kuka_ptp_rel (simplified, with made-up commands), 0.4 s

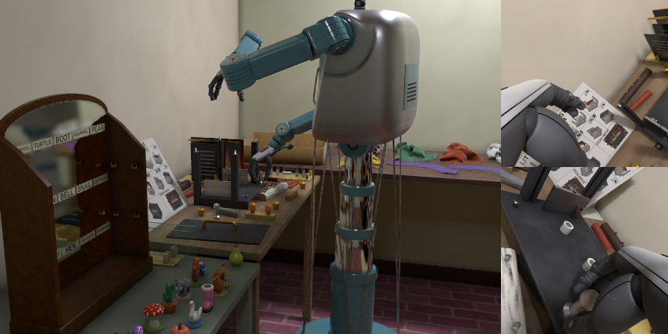R joints 29 16 -39 44 72 -33 -55, 486 -170 68, 1 7 -100, 73 68 5, 28, tips 15 25 125, 24 69 126, 6 68 125. L joints 62 40 -60 124 40 -97 66, 449 153 439, 0 0 -100, -100 0 0, 96, tips 15 12 123, 23 -106 124, 6 -106 125. Torso joints 506. Base. Camera -632 1909 644, 48 -85 -22, -87 -49 0

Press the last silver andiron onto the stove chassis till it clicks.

R: PTP_REL {A1 -1.90, A2 4.93, A3 -1.49, A4 12.76, A5 -7.70, A6 -3.18, A7 13.40}
R: GRIP(36.1)
R: SET_thumb({thumb_x -0.1, thumb_y -4.1, thumb_z 0.1})
R: SET_index({index_x -1.0, index_y 2.9, index_z 0.0})
R: SET_middle({middle_x 0.4, middle_y 4.5, middle_z 0.2})
L: PTP_REL {A1 -0.69, A2 0.96, A3 0.01, A4 0.27, A5 -0.13, A6 1.16, A7 -0.61}
L: GRIP(90.4)
L: SET_thumb({thumb_x 0.0, thumb_y -7.0, thumb_z 1.0})
L: SET_index({index_x 1.0, index_y 11.0, index_z 1.0})
L: SET_middle({middle_x 0.0, middle_y 8.0, middle_z 0.0})
